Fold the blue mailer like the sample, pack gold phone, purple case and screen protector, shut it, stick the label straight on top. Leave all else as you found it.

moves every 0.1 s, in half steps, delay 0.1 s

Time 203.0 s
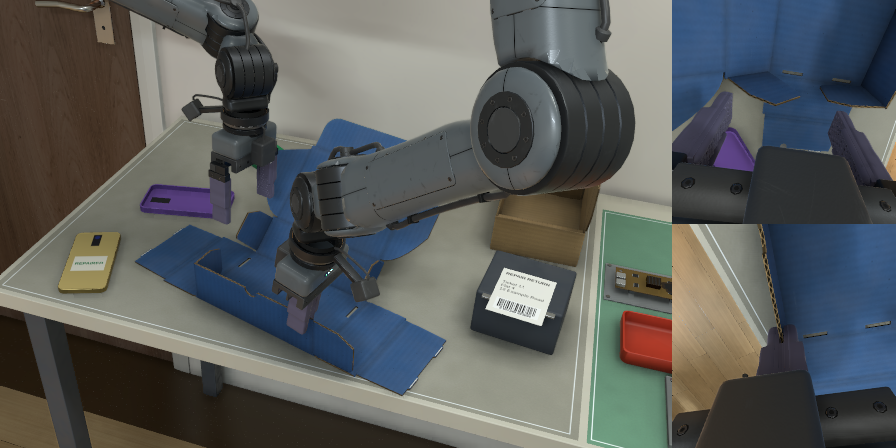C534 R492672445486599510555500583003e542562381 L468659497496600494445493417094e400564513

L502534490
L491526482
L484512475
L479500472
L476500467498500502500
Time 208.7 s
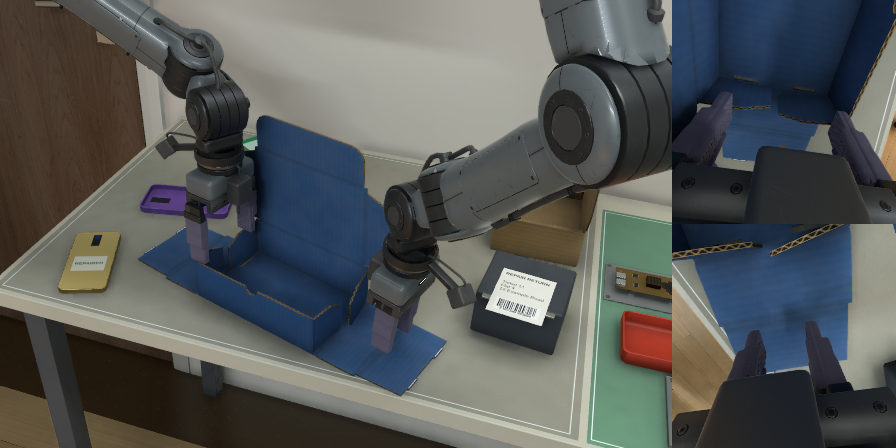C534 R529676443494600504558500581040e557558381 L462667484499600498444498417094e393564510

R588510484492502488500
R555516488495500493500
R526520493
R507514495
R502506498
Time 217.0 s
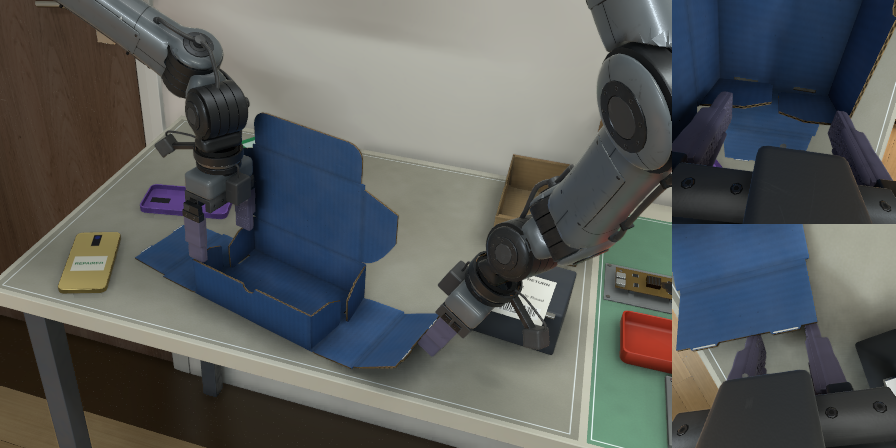C534 R538675446463589526559501581040e564554380 L461667486498600499444499417094e393563510

R472458519
R463460524
R470470521
R481480513
R491490504
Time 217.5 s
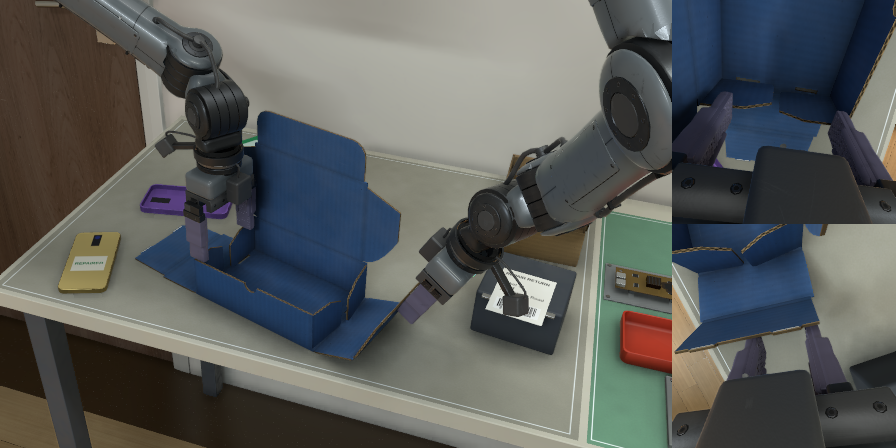C534 R530666451462589527559501581040e563553377 L461667485499600500444499417094e393563510

hold
hold
hold
R495494503496510501500
R486488508489520502500
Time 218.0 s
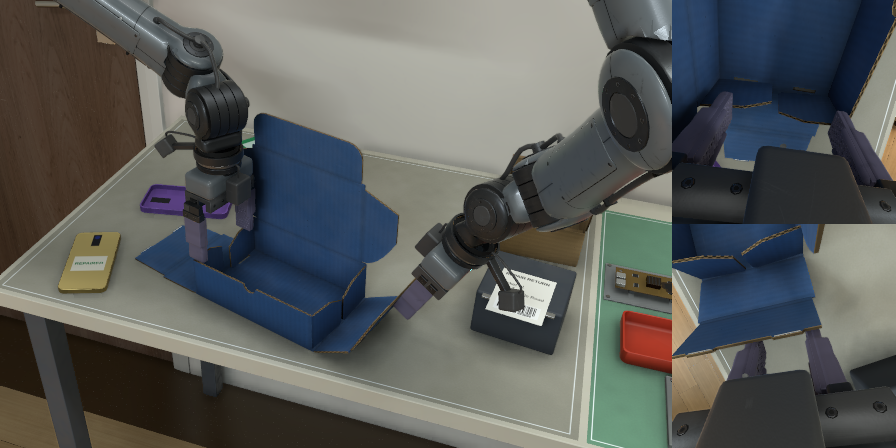C534 R530665451462589527560501580040e563553377 L461667485498600499444498417094e393563510

R480486511487524504500
R477484512485528505500
R478486510485532503500
R480492509488534500500
R479494506488534500500
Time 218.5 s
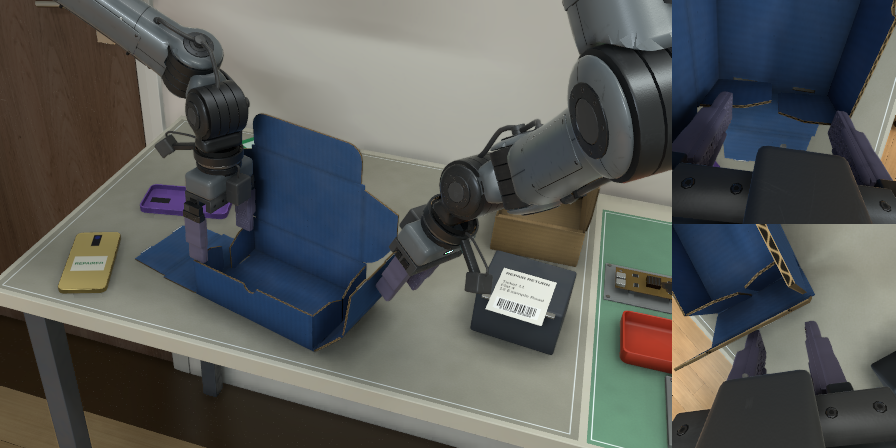C534 R524661455467591524580513558040e555554375 L461667485498600499444498417094e393563510

R477494506488532500500
R472494509491528502500
R468498508493524503500
R462500507491524502500
R455500510489530504500
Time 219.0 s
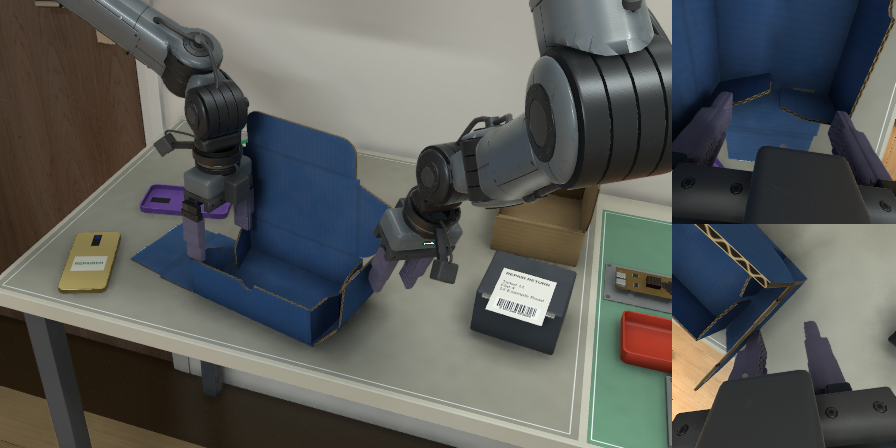C534 R522660455475594523592516536039e548555372 L460667486497600500443498418094e393563510

R449500511487532504500
R457500512487532502500
R459502511491528502500
R475506504492526501500
R484506501490526498500 L501516494
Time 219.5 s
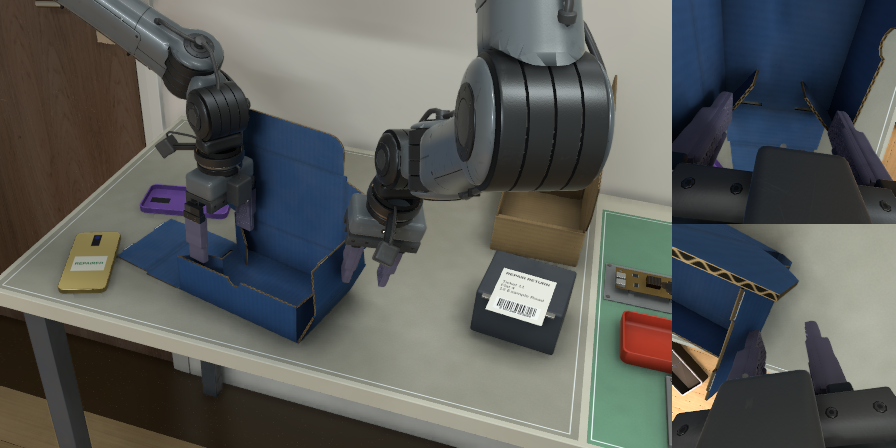C534 R512660457481597518598519504040e534557373 L461667485498600500444499417094e394564510

R479508502489530496500
R479508502487532494500
R479508502487532494500
R479510502489532492500
R482512501489532492500
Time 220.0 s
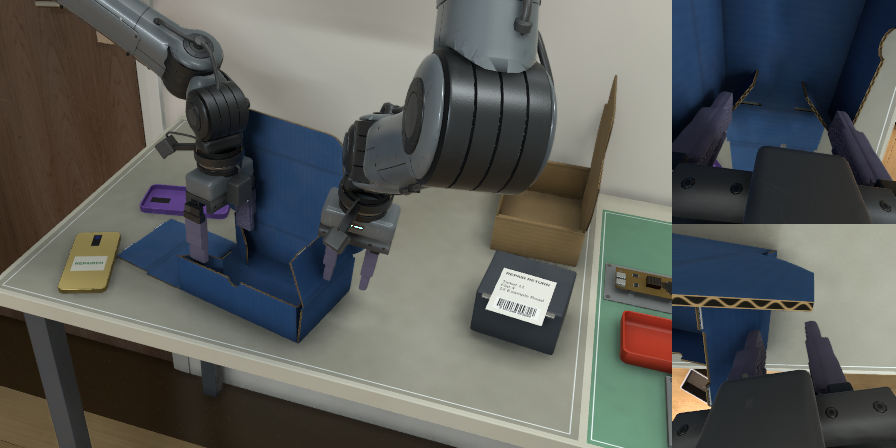C534 R506662459490599512595513472040e525560377 L461667485498600500444499417094e393564510

R484514499488532490500
R484516499488532490500
R488520498487530492500
R493524495485526493500
R503534494491514496500
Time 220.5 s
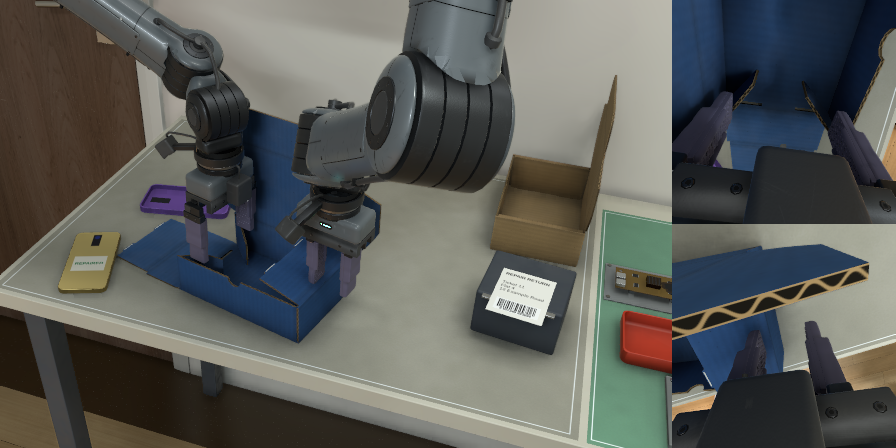C534 R502665459499600503585502447040e520563383 L461667485498600500444499417094e393564510

R512542492
R518552491
R500500500500500500500 L500500500500500500500
hold
hold
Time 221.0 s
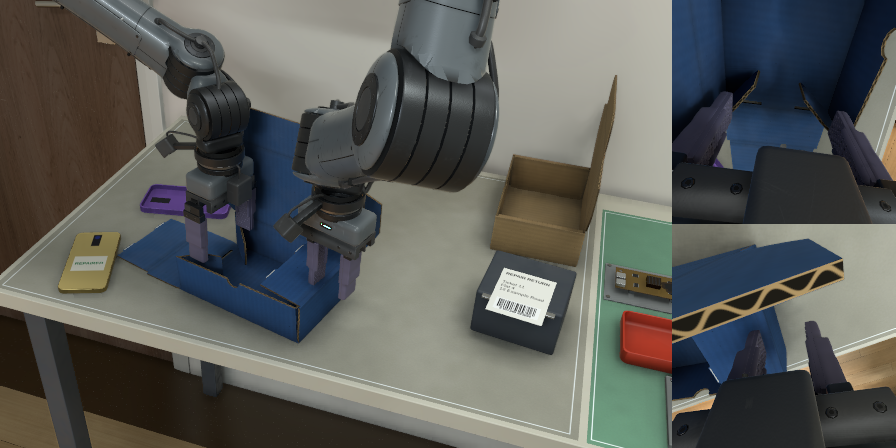C534 R502666459497600502583504444040e518563384 L461667485498600500444499417094e393564510

hold
hold
R502504500500498498470 L500512500
L500520500
R497506504498496498500
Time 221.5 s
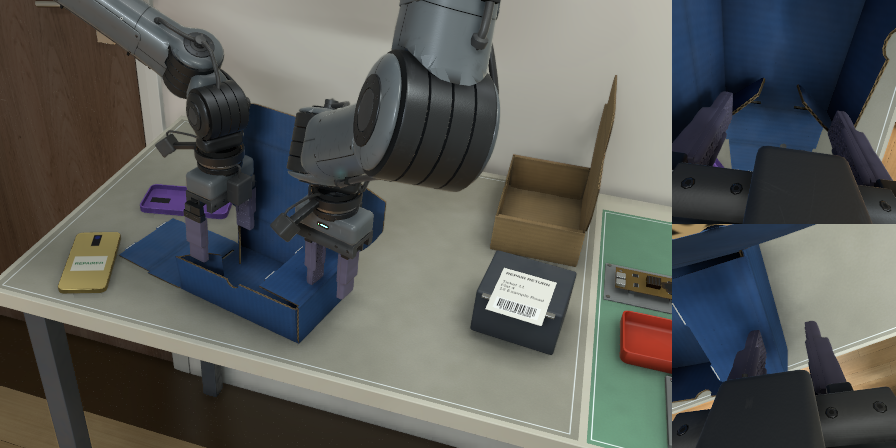C534 R502666459498600502583502444040e518563384 L462667485498600500444499417093e394564510

R492508509498492498510 L498520500
R488512512498492498500
R492516511499494496516
R494520509
R490520510
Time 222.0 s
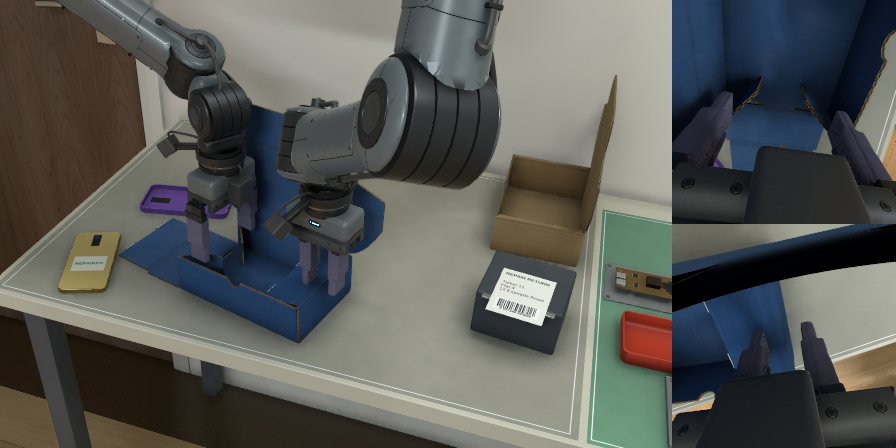C534 R499668461500600500585500448047e519566389 L462667485498600501444499417093e394564510

R495512505
hold
hold
hold
hold
R509516496
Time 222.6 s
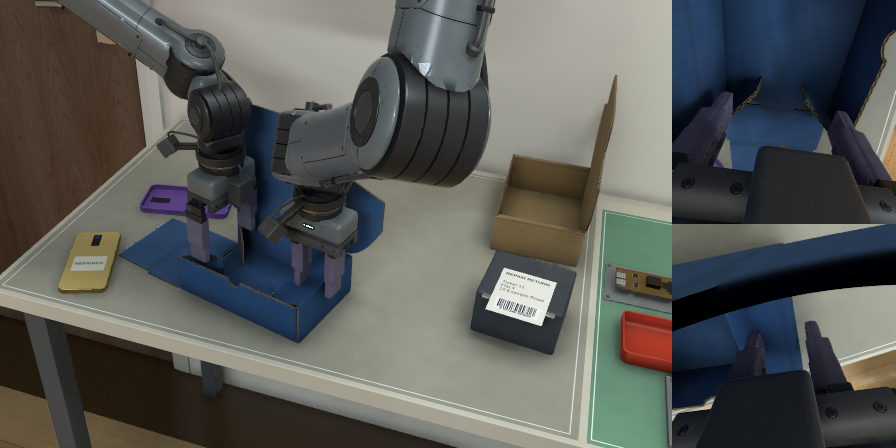C534 R497669463500600501585500448040e518566390 L462667485498600501444499417093e394564510

R513528494
R515536495
R517540497
R517534495
R516526493
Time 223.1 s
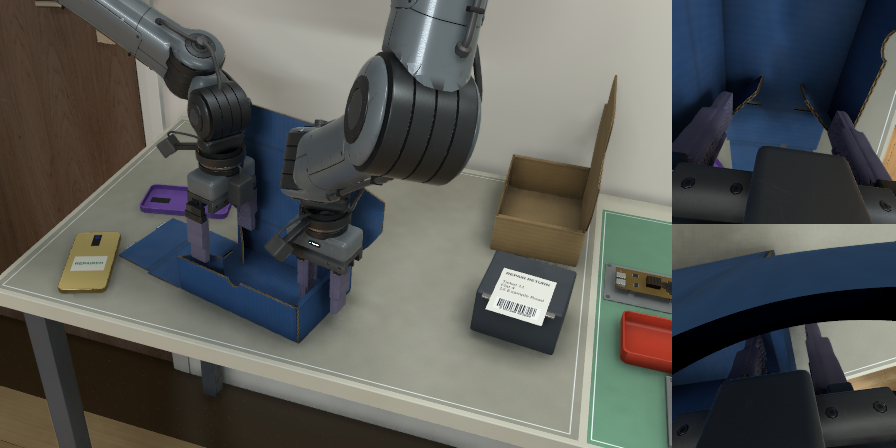C534 R500677462500600501585501448041e516567393 L462667485498600501444499417093e394564510

R516518491498500498500
R514512490498500498469
hold
R514508490
hold
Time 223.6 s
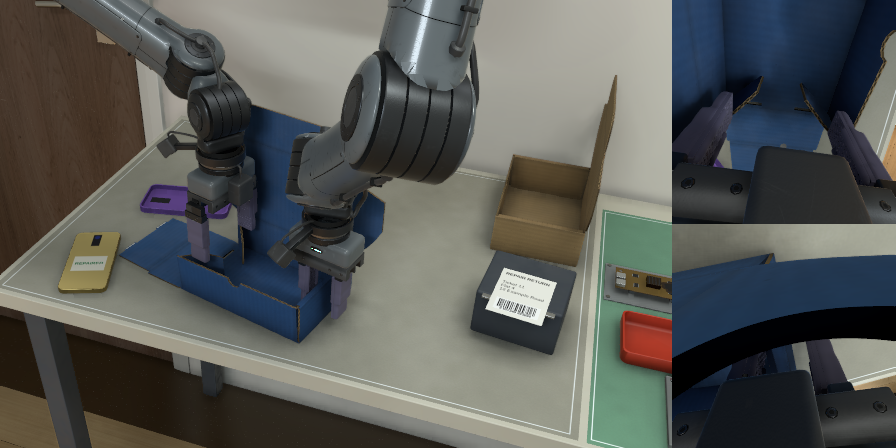C534 R500678462499600501585502448041e516567393 L462667485498600500444499417093e394564510

hold
hold
hold
R495500503500500500500 L503500496
R493500503502500502500
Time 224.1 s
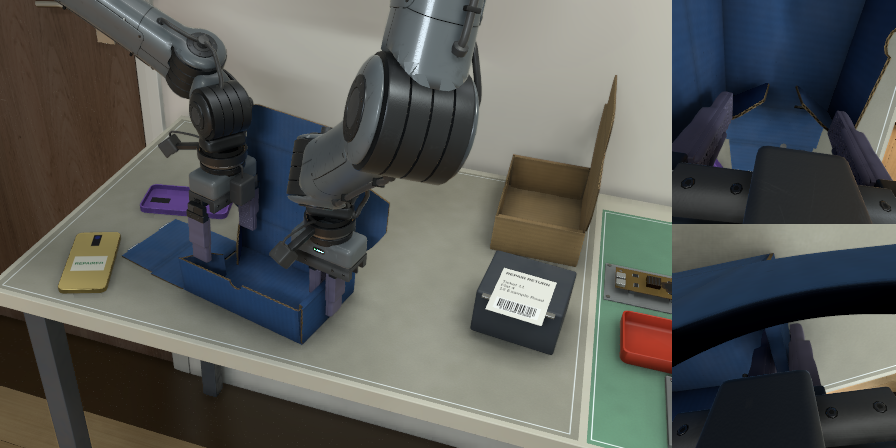C534 R501678462499600501585501447013e516567393 L462667485498600500444499417094e394564509

R495500503502498502496
hold
R502500500500500500500
hold
R500500500
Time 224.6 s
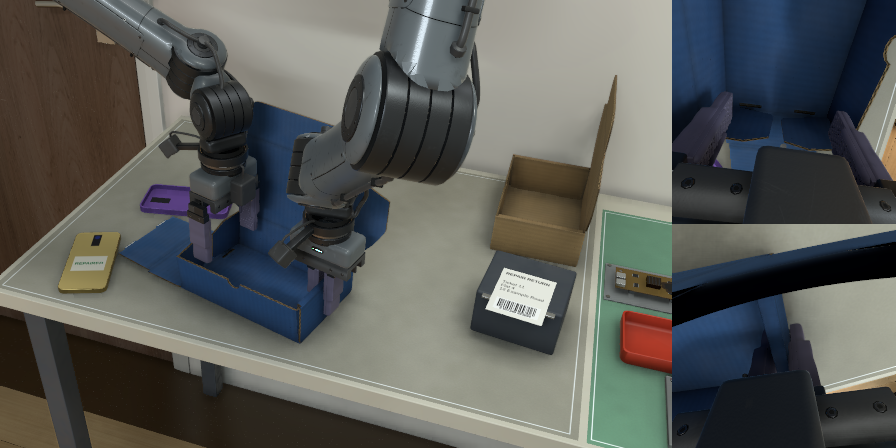C534 R500678462499600501585502448013e516567393 L463667485498600500444499417094e394564509

hold
hold
hold
hold
hold
R500500500498502498500 L500494500
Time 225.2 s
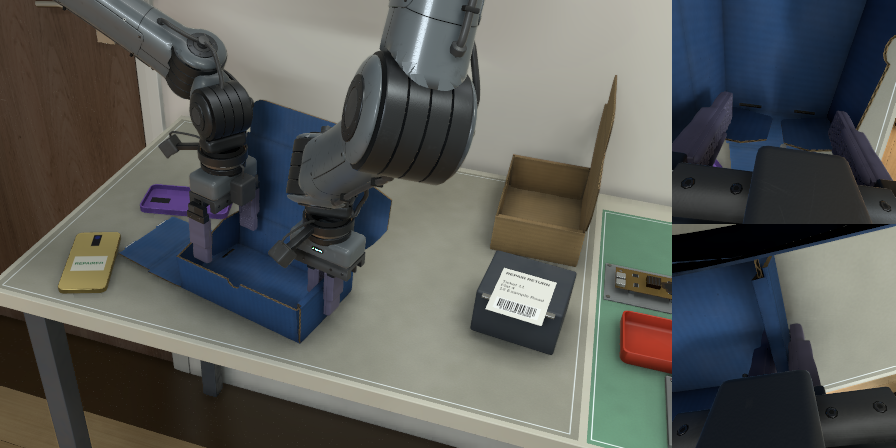C534 R500678462499600501585502448013e516567393 L463667485498600500444499417094e394564509

L500486500
L500484502
R498498500500500500500 L500484500500502500460
R500490500 L498480500500500500460
R502480502500498500500 L495476503500498500460
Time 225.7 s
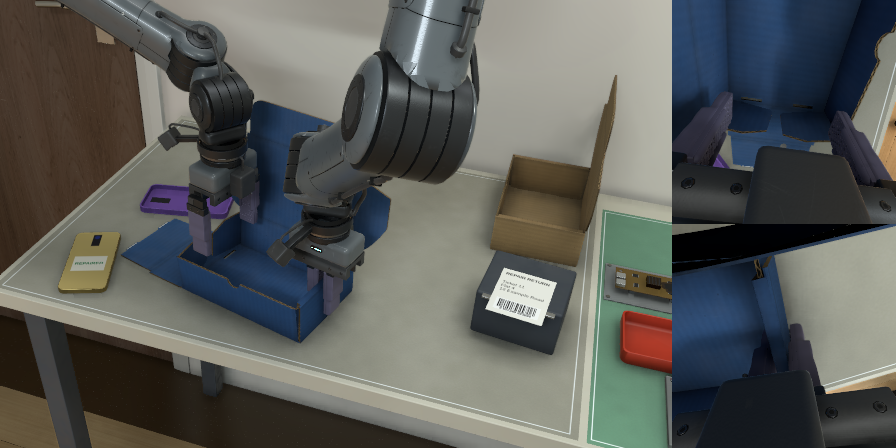C534 R500677462500600500585500447013e516567393 L463663485498600500444499417094e392563509

R503474505500496500500 L491476504500496500500
R505474507500492500500 L487476504500492500460
R504474509500490500500 L480474507500490500463
R506476511500490500500 L472476511500490500500
R506486513500488500500 L460484517500488500500
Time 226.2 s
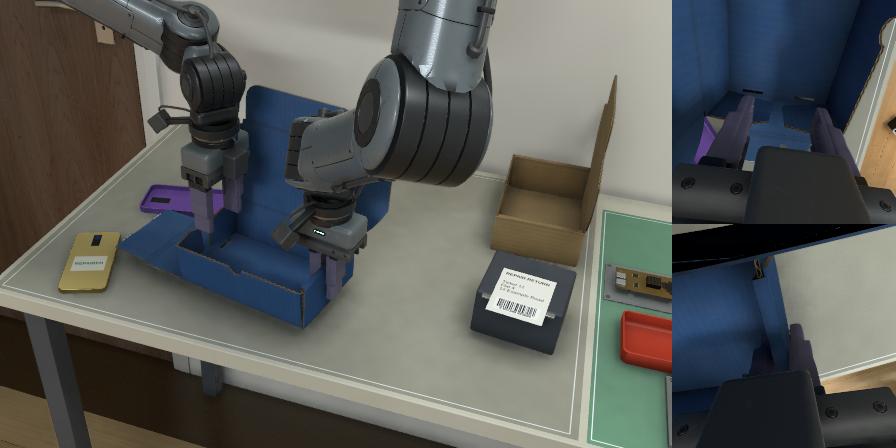C534 R501670464500600500588500453013e520567391 L459655486499600500450499414054e385561508

R504496513500488500500 L450494519500488500500
R504500511500488500500 L436500525500488500500
R506500511502488502500 L428504529500486500500
R506500513502488502500 L418516538500484500500
R506500511500488500500 L413526543500484500500
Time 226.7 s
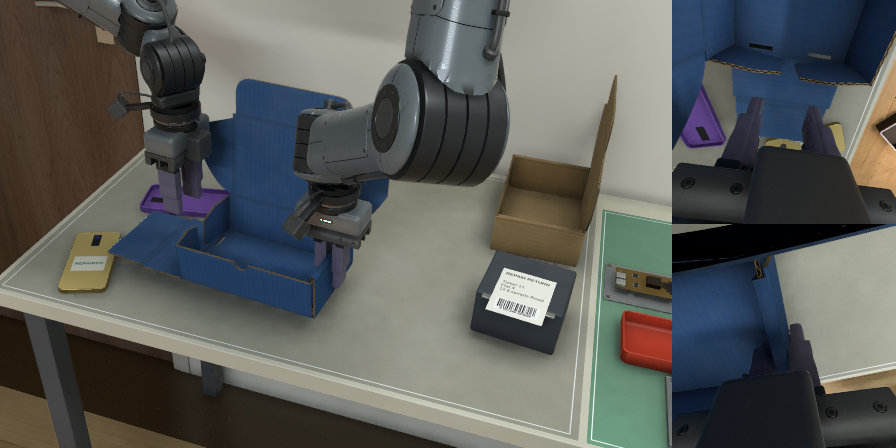C534 R503669467500600500593500463013e523568393 L442654493499600500461499408040e370550511

R504500513500488500500 L411532543500484498500
R504500513500488500500 L412534535501482496500
R504500513500488500500 L423536521498484489500
R504500511500488500500 L437538509495486483500
R504500511500490502500 L456538498494488477500
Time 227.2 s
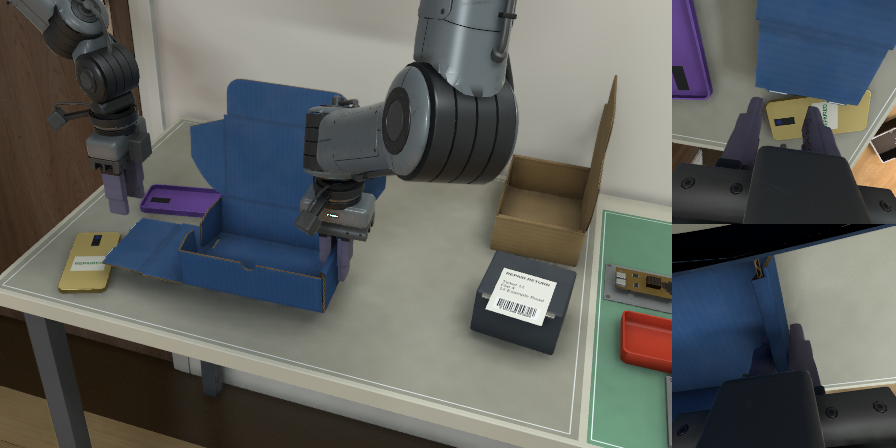C534 R504669471500600500597500475013e525570396 L419664502504600499476500403040e359540510

R502500509500492502500 L473536491495490473500e487490492
R501500508502494500500 L484528487496492477500
R503500507502494500500 L490518490497494483500
L496508491498496491500
hold
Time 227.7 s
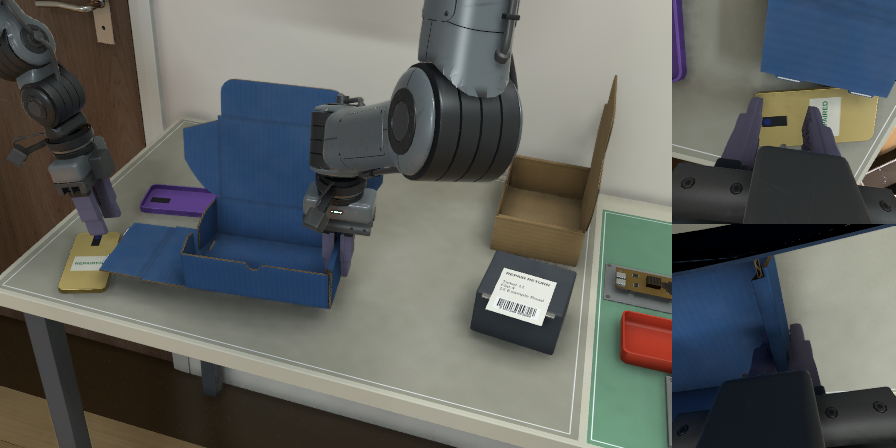C534 R505669473500600500598500482013e526570397 L412672500524597496484499401040e356539507

R500500500500500500500
hold
B500500499
B502500493
B504500482
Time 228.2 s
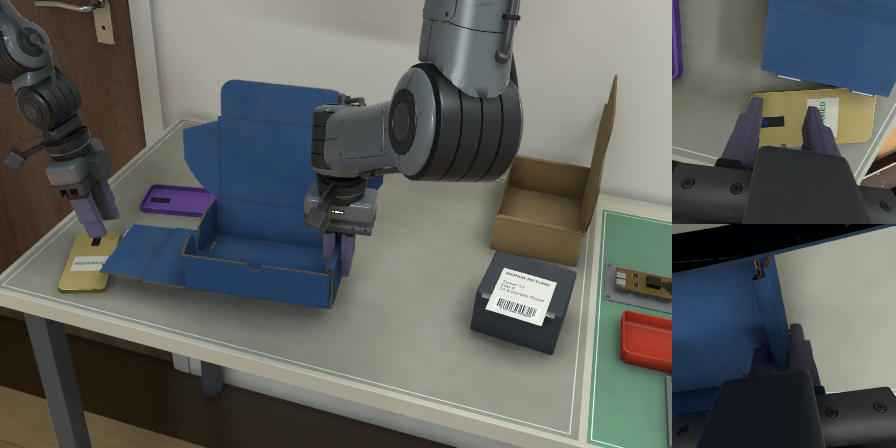C534 R505669473500600500598500481013e526570397 L413672500524597495484499401040e357539508

B507499469
R500498502 B510499457
B513499447
B515499439
B517499433
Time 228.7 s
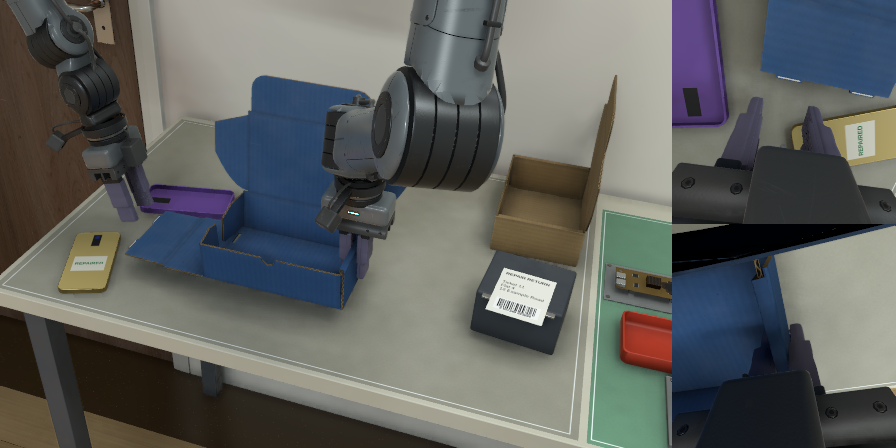C534 R513669472500600500593500464013e520570394 L427671515523597491467499406040e374539532

B517498428
B517498427
B517498428
B517499430
B516499435
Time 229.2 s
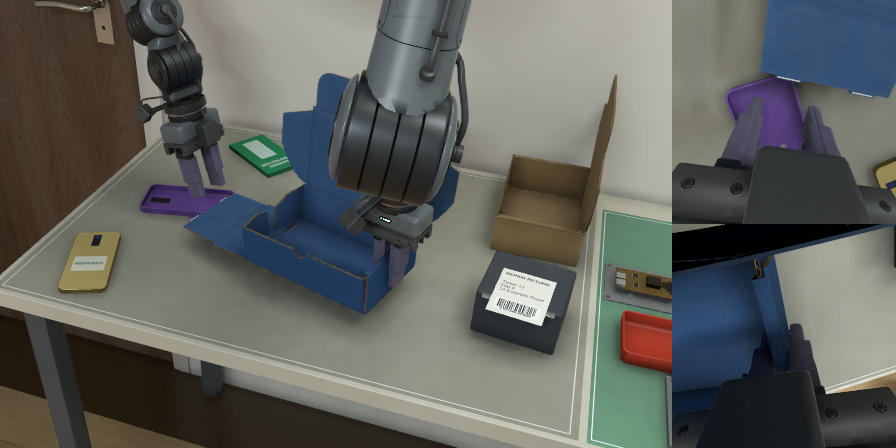C534 R526669467500600500580500439013e511570390 L455672532520597485442499419040e408539564

B514499443
B511499452
B509499463
B506499475
B503500488
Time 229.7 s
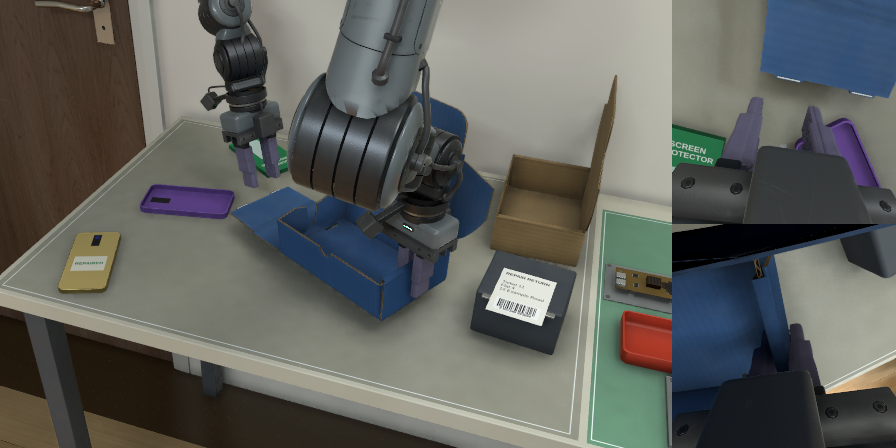C534 R532669462500600500568500427013e505570389 L474672538517597482429499430040e433539578

L498500500
hold
hold
hold
hold
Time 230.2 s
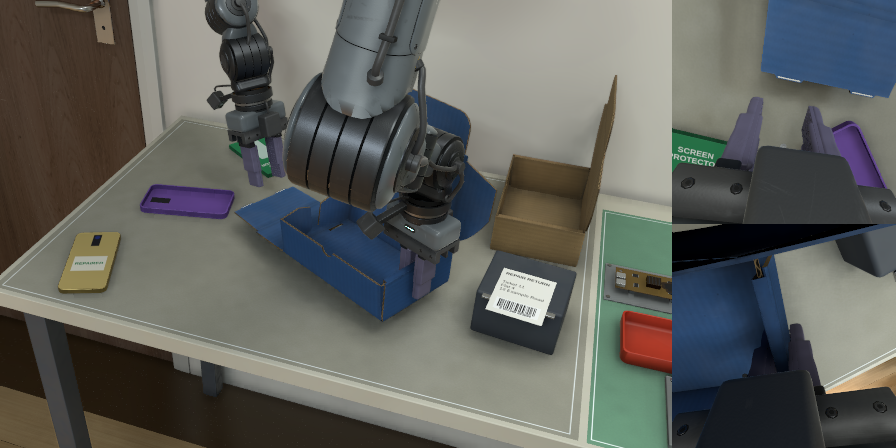C534 R532669462500600500568500427013e504570389 L474672538517597482428499430040e434539578

hold
R500494500 L500494500
R500480500e500482500 L500480500e500480500
R500466500e500464502 L500468500e500466498
R500464500e499458504 L500464502e502462498
R500472500e500468502 L500470500e502470498
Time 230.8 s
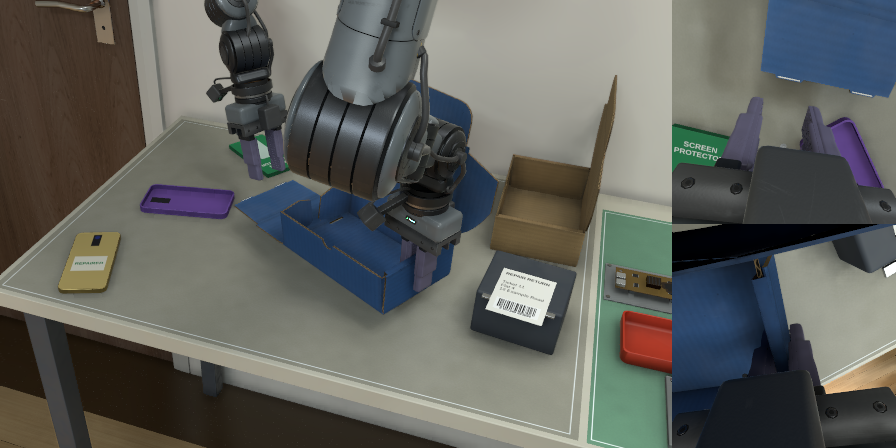C534 R532664462500600500568500427013e505564389 L474666539517597482428499430040e434532578

R500484500e500484502 L500484500
hold
hold
hold
hold
hold
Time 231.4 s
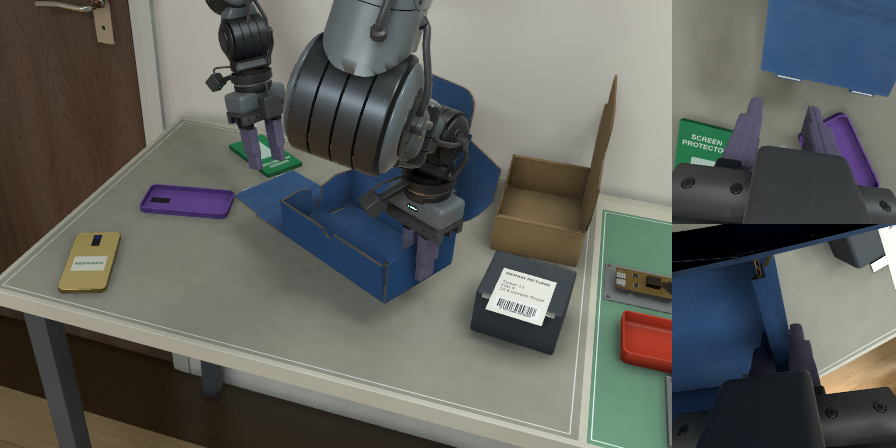C534 R532661462500600500568500427013e505562389 L474663539517597482428499430040e434530578

Le484504489
Le473506481
L498500498e471506479
Le473508479
Le474508477
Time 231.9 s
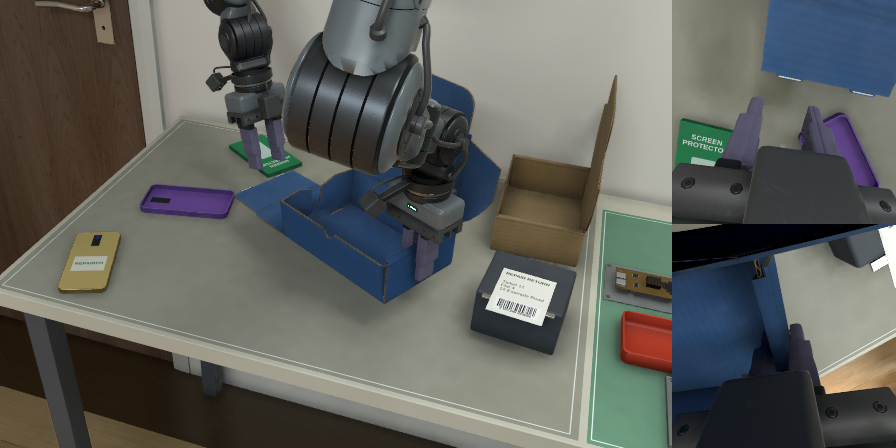C534 R532661462500600500568500427013e504562389 L474663539517597482428499430040e428532574

Le474508475
Le474508475
Le474510473
L500500500e478508476
Le488504486
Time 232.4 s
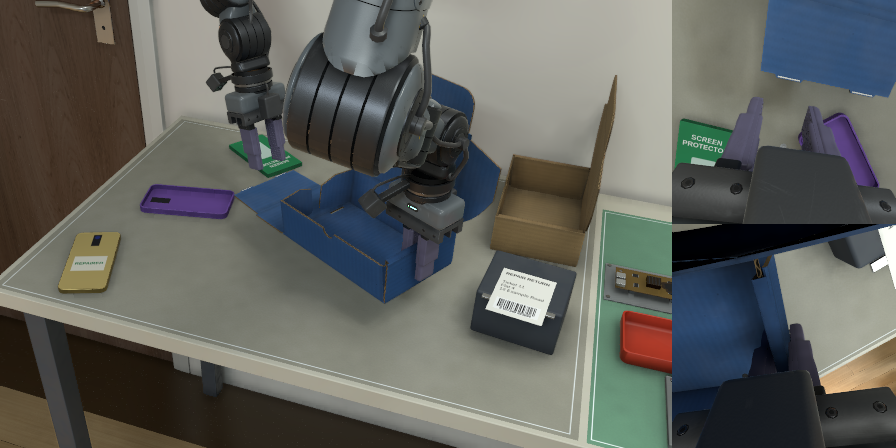C534 R532661462500600500568500427013e504562389 L474663538517597482428499430040e421534567

hold
hold
hold
L502512498493500493500
L505524495484500485500
L508532491477502482500
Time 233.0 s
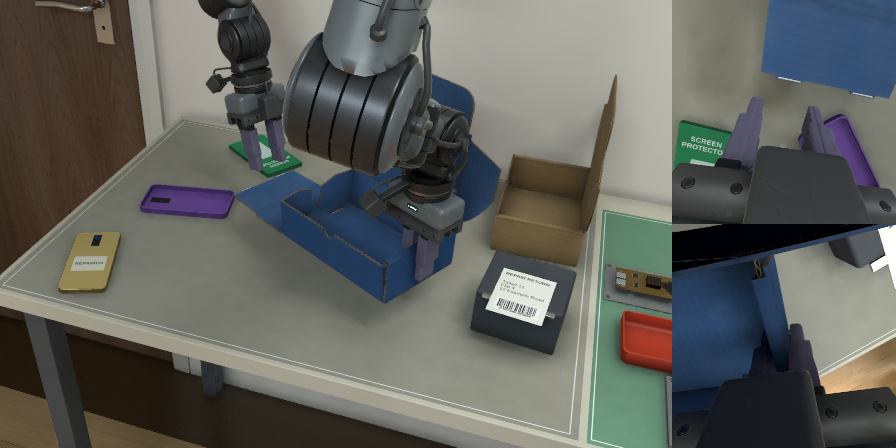C534 R532661462500600500568500427013e504562389 L475665538521595478428499430040e421535565

L512534488477502480500
L519522483486500485500
L518508477493500495500
L515500482
R500502502 L507500493
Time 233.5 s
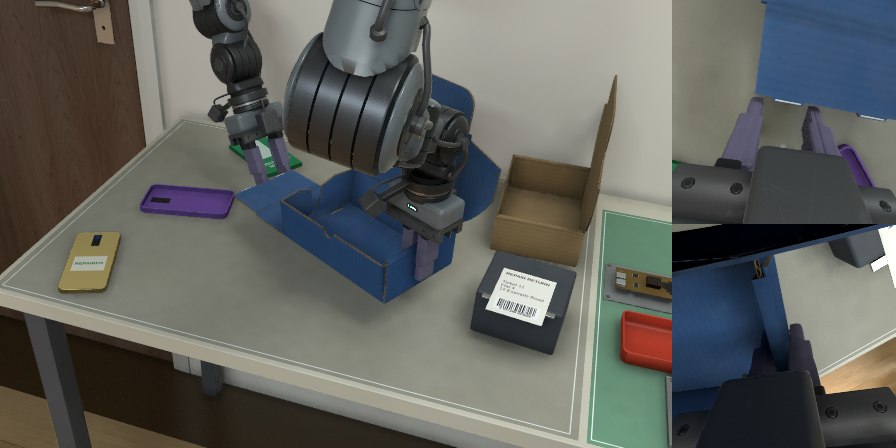C534 R532661462500600500568500427013e504562389 L479671534532588465428498431040e424541561

R498510502 L501506496
R500520500 L500510498
R500532500 L503512496
R500540502 L502514498
R500542502 L502512498
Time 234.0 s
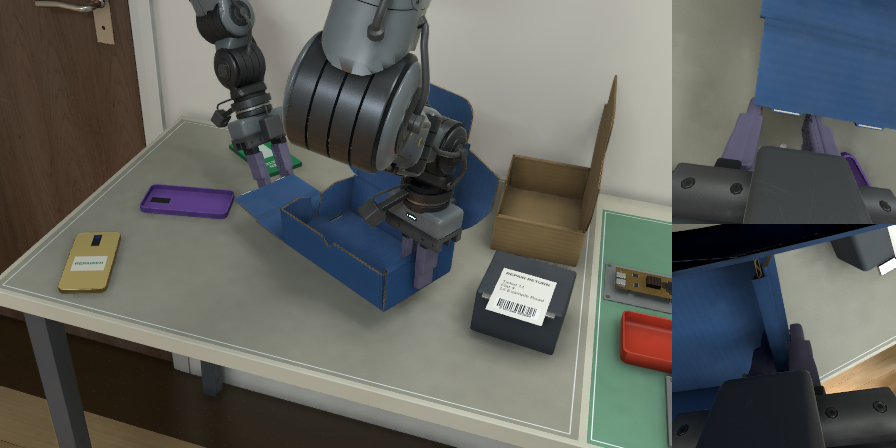C534 R532667462500600500568500427013e505563392 L479673533531588465428498431040e426543560

R500542502 L502512498
R500536500 L502510498
R502530500
R500522500 L505492495
R500516500 L508482489
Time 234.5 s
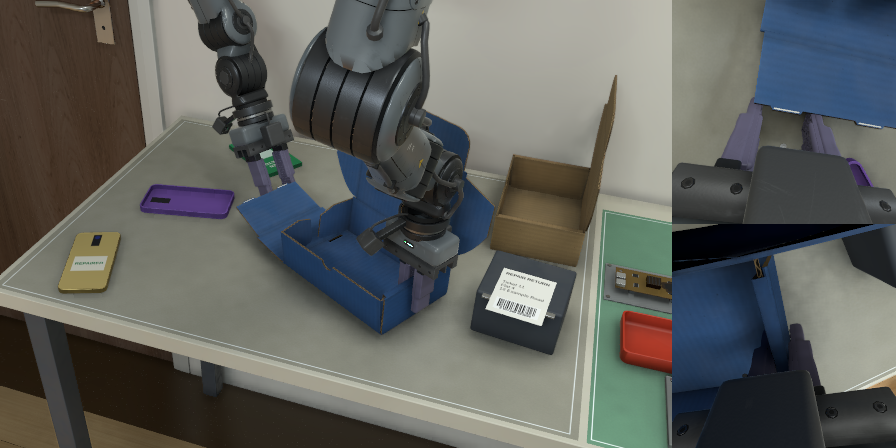C534 R532677462500600501568501427013e506564398 L480675532531588465428498431040e427544559

L508480489
L510480490
L522474478
L530470467
L528472469
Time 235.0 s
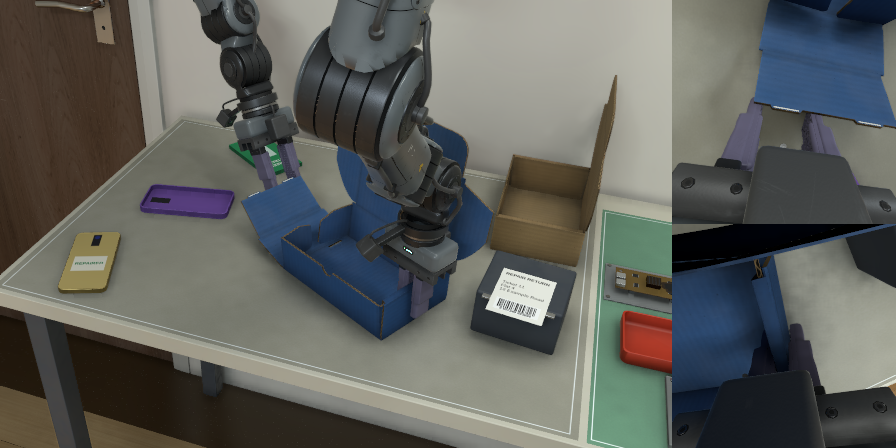C534 R532678462500600500568500427013e506564399 L483670529531588465428498431040e425542560

L520480477500498500500
L513486482499490504500
L511486484496482509500
L512486480494474513500
L513486476494468513500
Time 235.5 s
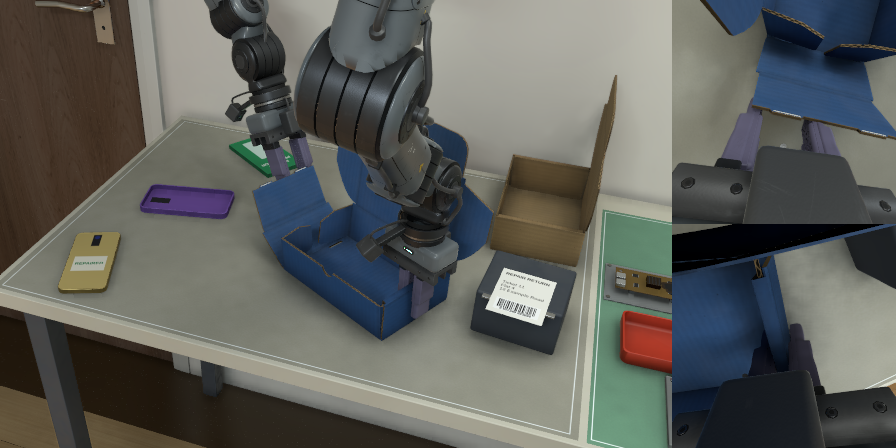C534 R532678462500600500568500427013e506564399 L489663523530589467435494425040e423542559

R498502500 L511488475496466513500
L510490479497466514500
L510494477498466512500
L510494479498470510500
L504496487499482508500
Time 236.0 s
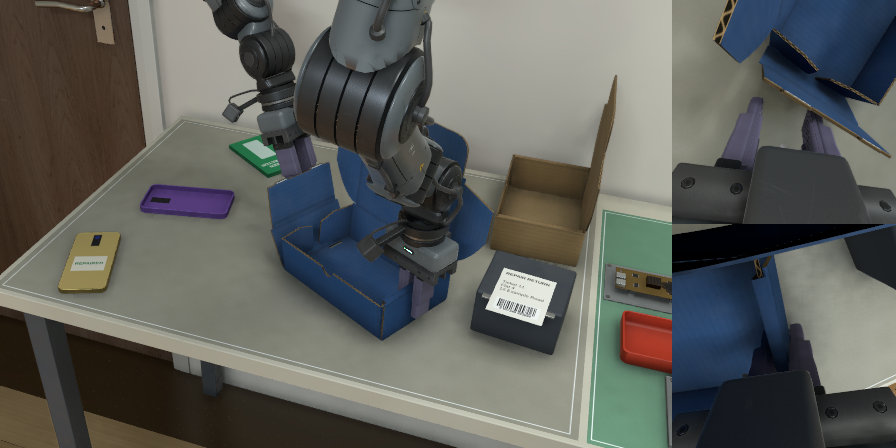C534 R532678462500600500568500427013e506564399 L492661516529592473463484408040e420543553

hold
hold
L500500500
L500500500500498500500
L503500494500492502500
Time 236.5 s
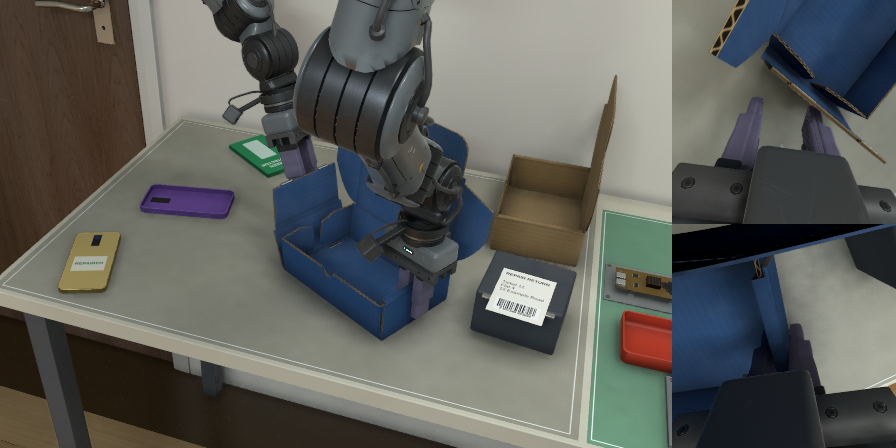C534 R532678462500600500568500427013e506564399 L492660515528592474468483407040e420544553

L506500489499484506500
L508500481500476510500
L508500477499470514500
L509500475499468514500
L508502479499468514500
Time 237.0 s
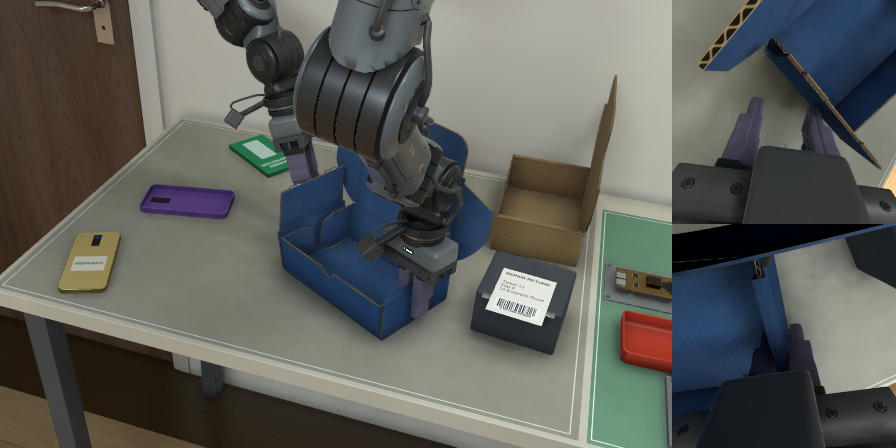C534 R532678462500600500568500427013e506564399 L494660511524595479490481402040e419547546

L508502481500472512500
L507502483502476511500
L505504483502474511500
L508506479502470511500
L509508475504468513500
